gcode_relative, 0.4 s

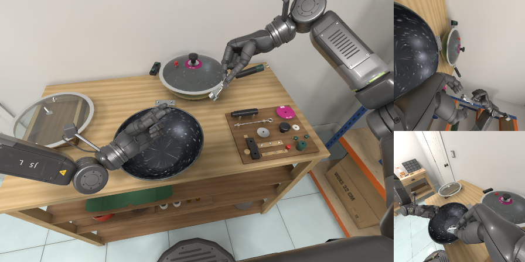R 471 -167 313, -52 52 -68, 77 62 -12, 0, tips 15 43 124, 16 54 125, 6 45 63, -10 43 56, -22 41 51. L 418 13 269, 16 -86 48, -80 17 57, 42, tips 15 -18 124, 24 -75 125, 7 -75 125, -10 -40 66, -21 -39 60. Base. Head -10 52. Camera 67 -14 630, 60 -11 -79, -17 -98 0

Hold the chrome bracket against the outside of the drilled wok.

T1 G91 G1 X-16.2 Y45.5 Z15.0 A7.6 B-11.2 C9.7 S0.0
T1 M100 (thumb) 0.9 1.5 -0.8
